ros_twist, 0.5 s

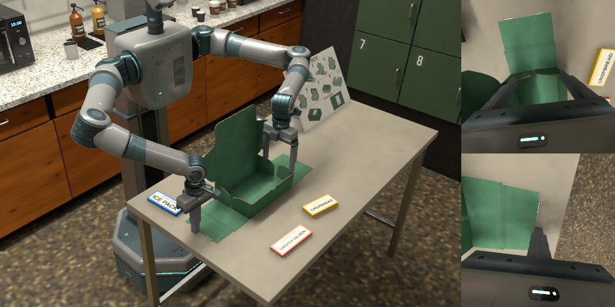R 604 -337 12, 0 -4 -100, 1 -100 4, 0. L 632 89 88, 1 0 -100, 100 0 1, 116. Base. Camera 1485 -1127 1155, -55 61 -57, 74 68 1

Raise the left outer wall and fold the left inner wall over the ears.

right_twist: {linear: {x: -0.002, y: 0.012, z: 0.057}, angular: {x: 0.73, y: 0.01, z: -0.01}}
right_gripper: {position: 0.000}
left_twist: {linear: {x: 0.000, y: 0.000, z: 0.000}, angular: {x: 0.00, y: 0.00, z: 0.00}}
left_gripper: {position: 0.117}
cmd_vel: {linear: {x: 0.000, y: 0.000}, angular: {z: 0.000}}
